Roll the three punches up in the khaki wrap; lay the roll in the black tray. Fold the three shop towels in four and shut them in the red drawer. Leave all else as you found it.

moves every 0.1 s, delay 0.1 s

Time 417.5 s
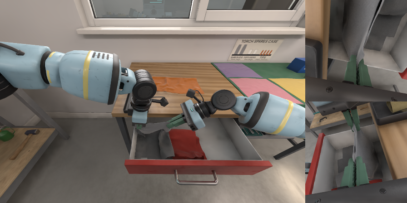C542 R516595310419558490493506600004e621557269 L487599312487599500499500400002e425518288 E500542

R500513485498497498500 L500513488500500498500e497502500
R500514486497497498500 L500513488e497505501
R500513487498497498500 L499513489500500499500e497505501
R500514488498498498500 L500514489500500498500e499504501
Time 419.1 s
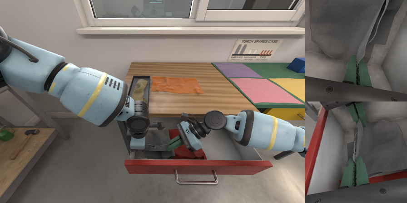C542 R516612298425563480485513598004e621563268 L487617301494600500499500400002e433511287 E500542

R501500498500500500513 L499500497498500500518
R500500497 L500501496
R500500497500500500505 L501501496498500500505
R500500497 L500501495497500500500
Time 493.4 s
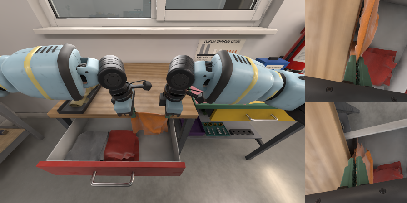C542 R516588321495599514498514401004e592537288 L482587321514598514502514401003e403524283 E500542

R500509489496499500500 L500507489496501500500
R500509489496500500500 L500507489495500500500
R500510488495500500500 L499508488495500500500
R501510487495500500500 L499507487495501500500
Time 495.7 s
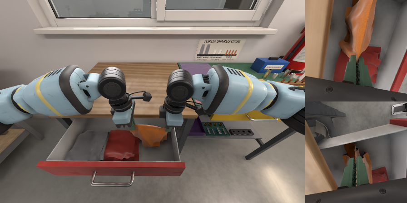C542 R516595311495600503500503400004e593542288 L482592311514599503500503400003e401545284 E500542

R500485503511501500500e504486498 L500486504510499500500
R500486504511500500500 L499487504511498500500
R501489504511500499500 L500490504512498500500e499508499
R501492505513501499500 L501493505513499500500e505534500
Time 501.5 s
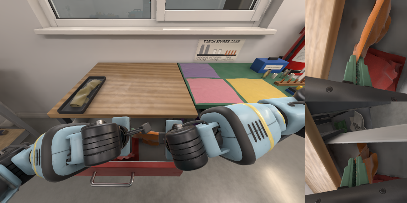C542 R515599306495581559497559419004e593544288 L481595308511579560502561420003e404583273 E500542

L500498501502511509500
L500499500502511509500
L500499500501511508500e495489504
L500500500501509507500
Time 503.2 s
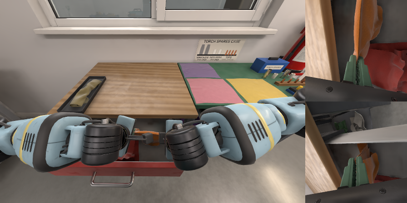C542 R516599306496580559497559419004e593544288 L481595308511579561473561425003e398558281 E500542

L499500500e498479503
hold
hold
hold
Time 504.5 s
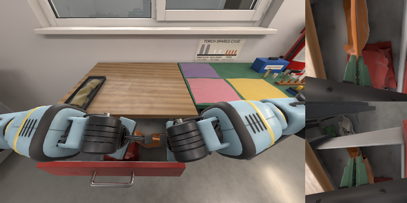C542 R516603301496591542498542409004e595546288 L482600301513591540469542415003e397557281 E500542

R500510491486500500500 L500510490488500499500
R501509492487499500500 L500509491489499499500
R501508493490499499500 L500507493490499499500
R500506495492500499500 L500505495493500499500
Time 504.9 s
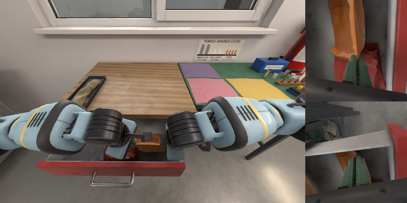C542 R517607297497597524499523403004e595548287 L482604297515596522470526408003e397559280 E500542

L500503497496500499500
R500501499498500500500
hold
hold
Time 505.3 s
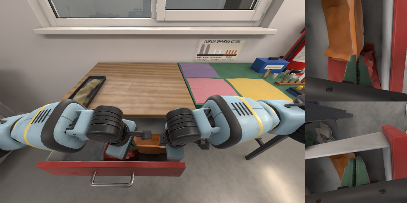C542 R517608296497598519499519402004e595549287 L482605296516597519471523407003e396560280 E500542

R501504497496500500500 L499503497496500500500
R501508494492500500500e502503499 L499506494492499500500
R500510493490500500500e499503500 L499509493489498500500
R501511493488500500500 L500510492487498500500
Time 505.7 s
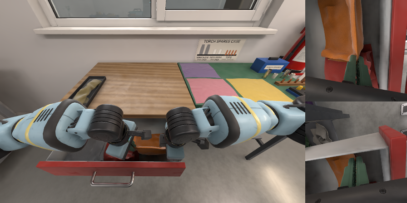C542 R517610294497599512499512401004e595550287 L482606295515598512472516405003e397562280 E500542

R501511493488499500500 L500510491487498500500
R501510493489499500500 L500509492489498500500e501503500
R500510494491500499500 L499508494490497500500
R500509495492500499500 L499507495492497500500
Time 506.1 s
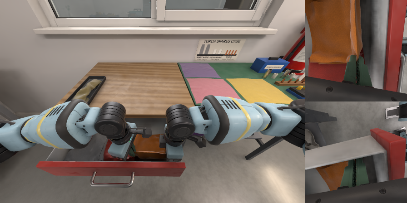C542 R517614291496600495499495400004e595553287 L482610291515599495475499403003e397564279 E500542

R500507496494500500500 L499507496493497500500
R501505497495500500500 L500505498495498501500
R501503499 L500503499497499501500
hold
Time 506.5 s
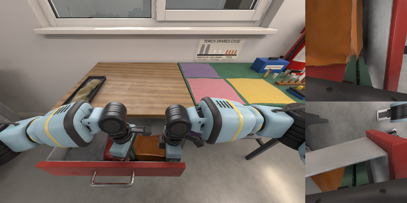C542 R517617290497599486499486401004e595555286 L482613290515598486478490403003e398565279 E500542

hold
hold
hold
R500500499499500500510 L499500500499500500510
hold
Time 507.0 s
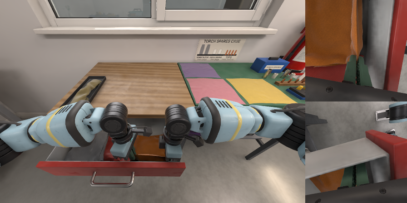C542 R517617290497599486499486401008e595556287 L482613290515598486478489403011e398565279 E500542

R500500500498499500500 L500500500498500500500
R500500500497499500503 L500500499497501500503
R500500500497500500500 L500500499497501500500
R500499499497500500500 L500500499497500500500
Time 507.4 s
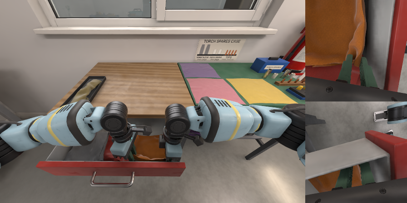C542 R517617290497598483500483402017e594556286 L481613290515597482478486404016e399565279 E500542

R499498499496500500500 L501499499496500500500
R499497498495500500500 L501498498495501500500
R500496497494500500500 L500496497494501500500
R500495496494500500500 L499495496494501499500
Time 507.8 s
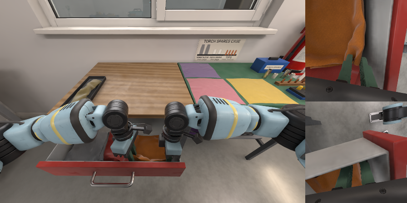C542 R517616289497597475500475403017e594556287 L482612289515596475477478405016e400566280 E500542

R499494497495500500500 L499493497495501500500
R499492498496500500500 L499492498496501500500
R500489500499500500500 L500490500
R500486502501500500503 L499488502501500500503
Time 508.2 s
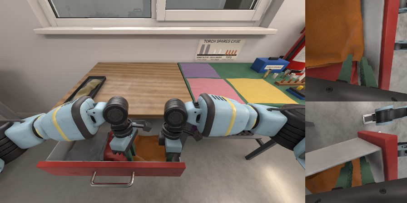C542 R516612288497595470500470405017e593556287 L481609288515594469476473407016e400565280 E500542

R500482502503500500500e502486501 L498484503503500500500
R500481503504500500500 L498482503504500500500
R500483503503500500500 L498484503504500500500
R501486502502500500500 L499488502503500500500
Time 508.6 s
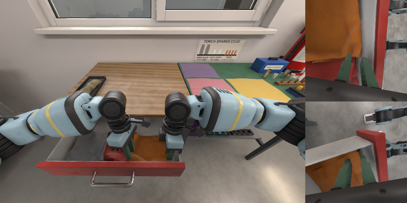C542 R516606289497597474500474403020e594551288 L481603289515595474476478406019e399561281 E500542

R500492502502500500500
L500498501
R500500500
hold
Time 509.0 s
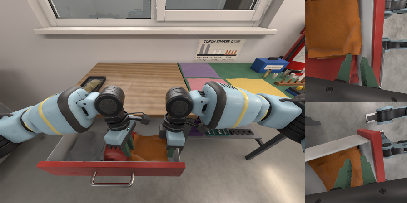C542 R516603290497597476500476403020e594549288 L480601290515596476476480405019e399560281 E500542

R500499500500500500503 L500499500500501500503
R500494501 L498493501502501500500
R500489502 L495487503503502499500
R501485503501500500500 L493482504504502499500
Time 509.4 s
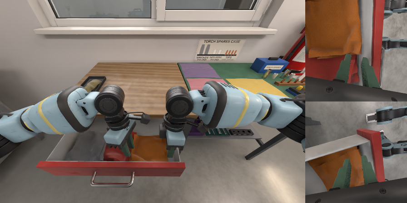C542 R517601290497597476500476403023e594548288 L480598290515596477474481405022e398559281 E500542

R501482504502500500503 L492479505504502499505
R501480504 L491477506505503499500
R501481504501500500500 L489477505505504500503
R501483504501500500500 L487478505504504500500e491484497
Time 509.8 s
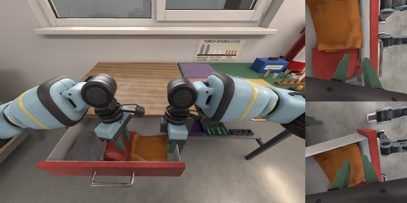C542 R517593292497598478500478402026e594544288 L476589292515597483470488405030e395553280 E500542

R501484503502500500500 L485481505504505499503
R501484503502500501500e503488499 L480482505504506499500
R502485503502500502500 L473482504504507500504
R502488503502500502500 L466483505504509500500
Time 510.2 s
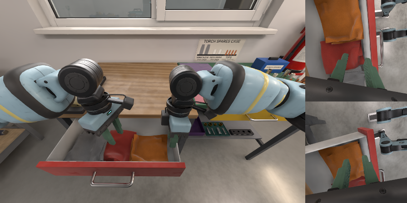C542 R518586293496598481500481402026e595539287 L468580294515598488462495407037e388548276 E500542

R502491502502500502500 L461483505504510500503
R501495502 L457483505504511501500
L454483505504512501503e472487473
L452484505504512501500e472486470
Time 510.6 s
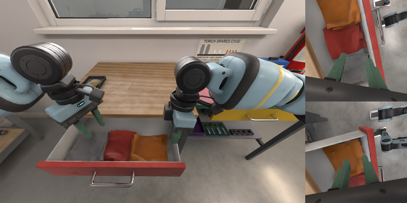C542 R518583294493598483501483401026e596538287 L448572297513599493446501416043e376544266 E500542

L451484504504512501503
L452486504504512502500
L455487504504511502500
L459488503503510502500
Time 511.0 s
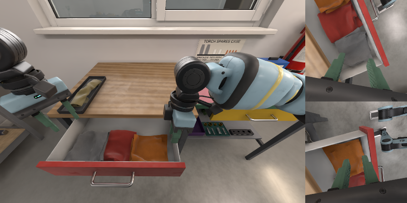C542 R518583294493598483500483401026e596538287 L427566299511599498432506427046e367541254 E500542

L463489503502509501503
L471492503502508501500
L478494502502506501500
L488497501
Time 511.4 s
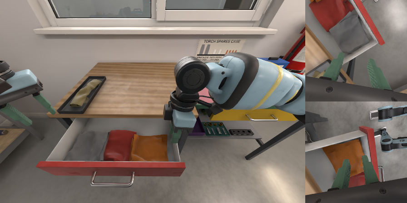C542 R518583294493598483500483401026e596538287 L415562300509600500424507435049e363541247 E500542

hold
hold
hold
hold
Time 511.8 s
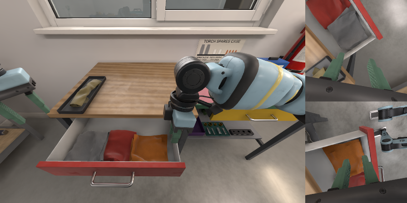C542 R518583294494598483500483401026e596538287 L413562300509600500423507436049e363541247 E500542

R491500493 L500499500
R480501486501500499500
R472502481502500499500
R469503478502500499500
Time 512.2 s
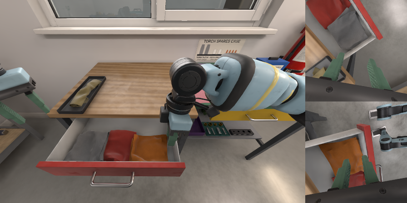C542 R511583289494599485500485401026e590538289 L413561300509600500423507436049e363540247 E500542

R467503477502500499500
R465503477503500498500e463493508
R464504477503500498500e461491506
R465505479503500499500
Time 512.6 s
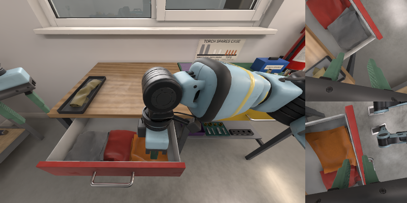C542 R496585279497599489500489401026e574536293 L413562300509600500423507436049e363541247 E500542

R465507482503501499500 L500501500
R465509482503501499500
R465513483503500498500
R466516484503500498500
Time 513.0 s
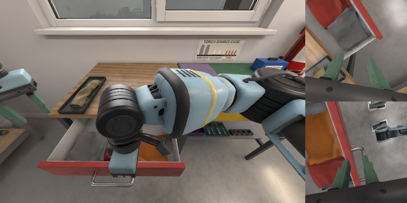C542 R482589272499600493499493400026e556536293 L413562300509600500423507436049e363541247 E500542

R471517488503500499500
R478519492503500500500
R485522495e483508497
R490525498e489510498
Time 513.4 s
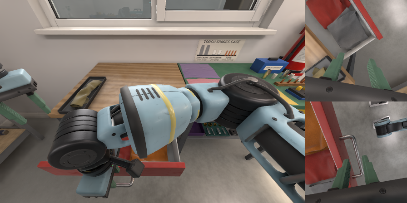C542 R470598267501600497499497400026e543539291 L413562300509600500423507436049e363541247 E500542

R494523500500500500500
R496519500
R498512499
hold
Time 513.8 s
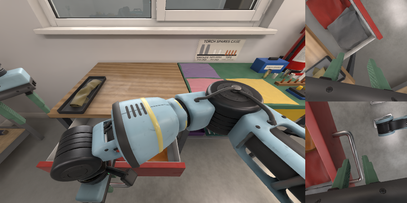C542 R468606266501600497499497400026e541543290 L413562300509600500423507436049e363541247 E500542

hold
hold
R500507501
R500514501
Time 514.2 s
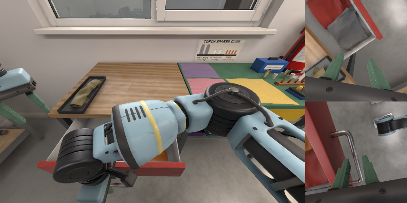C542 R468607267500600497499497400026e541544290 L413562300509600500423507436049e363541247 E500542

R501518500
R500519500
R500517500
R500513500
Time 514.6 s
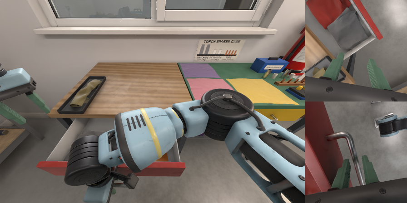C542 R468615266501600497499497400026e541549290 L413562300509600500423507436049e363541247 E500542

R500508500
hold
hold
hold
R500499500500500500493
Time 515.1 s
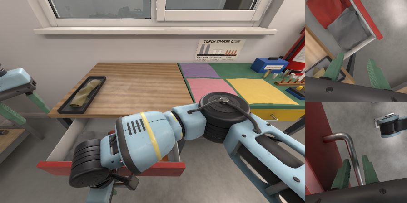C542 R468617266501600497499497400026e541550290 L413562300509600500423507436049e363541247 E500542

hold
R500500500
hold
R500500500500500500490
hold
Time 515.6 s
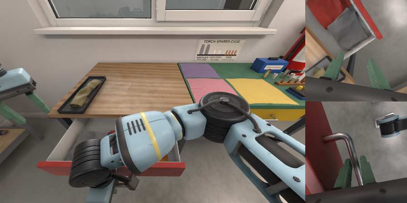C542 R468617267501600497499497400013e541550290 L413562300509600500423507436049e363541247 E500542

hold
hold
R500500499500500500494
hold
hold
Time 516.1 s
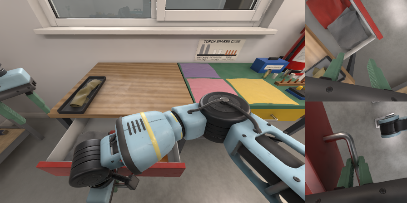C542 R468617266501600497500497400012e541550290 L413562300509600500423507436049e363541247 E500542

hold
R500500502
R500500505501501500500
R500500509503501500500
R500500512504501500500e500493501
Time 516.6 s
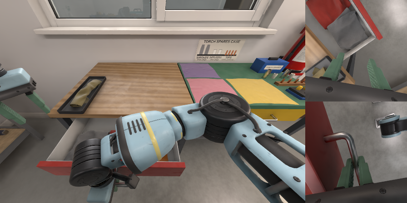C542 R468617268500600498501498400012e541549290 L413562300509600500423507436049e363541247 E500542

R500500515504501500500
R500500518504502500500
R500500521505502500500
R500500523506501499500
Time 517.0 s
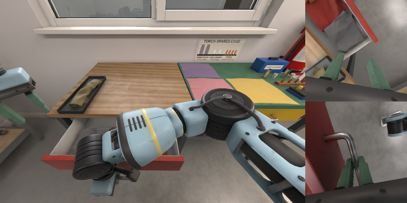C542 R468616274500600503500503400012e542547290 L413561300509600500423507436049e363541247 E500542

R501500525507501499500
R501500526507502500500
R501500526507502500500
R501500525507502499500
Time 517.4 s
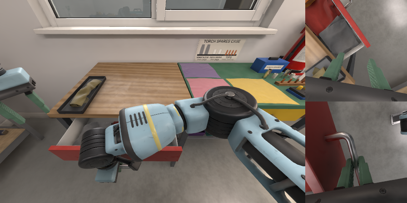C542 R468616284500599512500512401012e543546291 L413561300509600500423507436049e363541247 E500542

R501500524507502499500e499492500
R501500524508501499500
R501500524508501500500
R501500524508502500500
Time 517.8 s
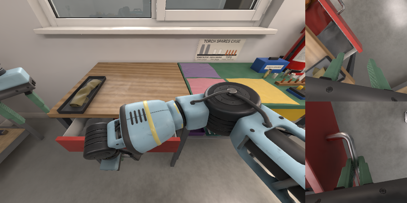C542 R468616293500598522501522402012e542543291 L413561300509600500423507436049e363540247 E500542

R501499523508502500500
R501499521508502499500
R501500517506502499500
R501500513505501500500
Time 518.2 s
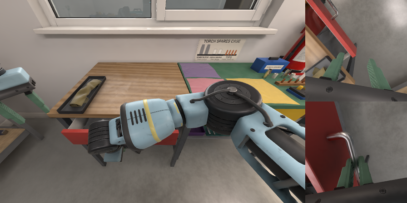C542 R468616302500595533500533405012e542542291 L413561300509600500423507436049e363540247 E500542

R501500508503501500500
hold
hold
hold
R501500506503502499500
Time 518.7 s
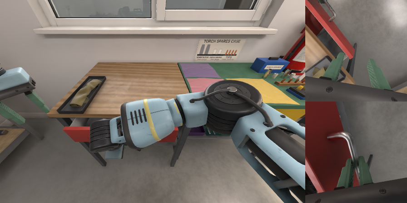C542 R468616304500594534500534406012e542542291 L413561300509600500423507436049e363540247 E500542

R501500512505502499500
R501500517506501500500e497495499
R501500519507501500500
R501499519507502500500
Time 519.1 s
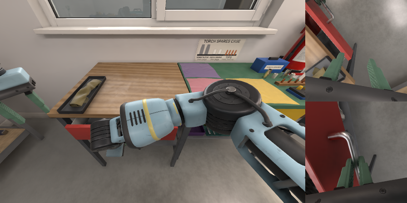C542 R468616309500592540501540408012e541541290 L413562300509600500423507436049e363541247 E500542

R501499518507502500500
R501499517506502500500
R501499515505501500500
R501499513504501500500
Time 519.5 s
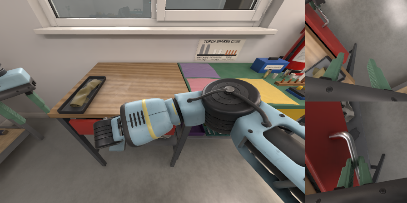C542 R468616316500588548500548412012e541541290 L413562300509600500423507436049e363541247 E500542

R501499512504501500500
R501500510504502500500
R501500508
hold
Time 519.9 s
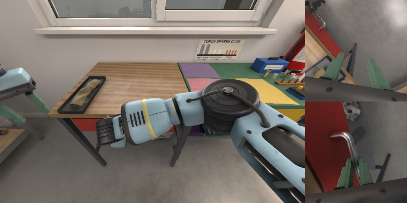C542 R468616320500585552500552415012e540542290 L413562300509600500423507436049e363541247 E500542

hold
R501500501
hold
R501500501501501500500
R501500503
R501500505
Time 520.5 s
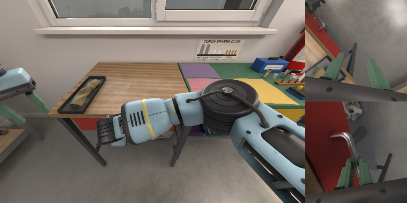C542 R468616321500585553500553415012e541542290 L413562300509600500423507436049e363541247 E500542

R501500506502501500500
R501500505
R501500503
hold
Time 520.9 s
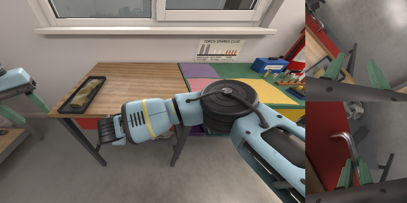C542 R468616323500584554500554416012e540542290 L413562300509600500423507436049e363541247 E500542

hold
R501500503
R501500504
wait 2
R501500503
R501500502
R501500501
R501500501501502500510
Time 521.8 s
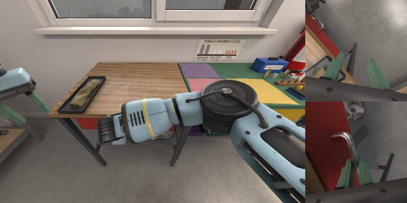C542 R468616323500584554500554416012e540542290 L413562300509600500423507436049e363541247 E500542

R501500501501502500504
R500500500500501500509
hold
hold
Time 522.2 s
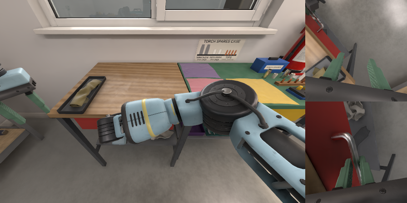C542 R469616323501584554499554416026e540542290 L413562300509600500423507436049e363541247 E500542

hold
R500500500500500500504
hold
R500499499
